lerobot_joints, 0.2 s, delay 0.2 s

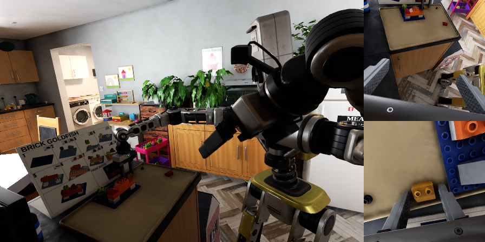R joints 91 58 -102 58 -83 81 -118, 510 -482 935, 0 1 -100, 88 48 0, 45. L joints 102 48 -60 78 -51 96 -38, 457 171 1283, 1 -74 -68, -100 -5 3, 110. Torso joints 435. Base. Camera 703 417 1413, -49 -84 -25, -85 52 -7
{"right_j1.pos": 91.0, "right_j2.pos": 57.6, "right_j3.pos": -102.1, "right_j4.pos": 58.2, "right_j5.pos": -83.2, "right_j6.pos": 80.8, "right_j7.pos": -118.4, "right_grip.pos": 41, "left_j1.pos": 101.8, "left_j2.pos": 47.7, "left_j3.pos": -60.4, "left_j4.pos": 78.5, "left_j5.pos": -51.3, "left_j6.pos": 95.9, "left_j7.pos": -37.7, "left_grip.pos": 100, "t1.pos": 435.4, "forward.pos": 0.0, "left.pos": 0.0, "turn_left.pos": 0.0}

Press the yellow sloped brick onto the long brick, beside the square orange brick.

{"right_j1.pos": 90.8, "right_j2.pos": 57.6, "right_j3.pos": -102.1, "right_j4.pos": 58.2, "right_j5.pos": -83.2, "right_j6.pos": 80.6, "right_j7.pos": -118.4, "right_grip.pos": 5, "left_j1.pos": 101.8, "left_j2.pos": 47.7, "left_j3.pos": -60.4, "left_j4.pos": 78.5, "left_j5.pos": -51.3, "left_j6.pos": 95.9, "left_j7.pos": -37.7, "left_grip.pos": 100, "t1.pos": 435.4, "forward.pos": -0.1, "left.pos": -0.1, "turn_left.pos": 0.0}
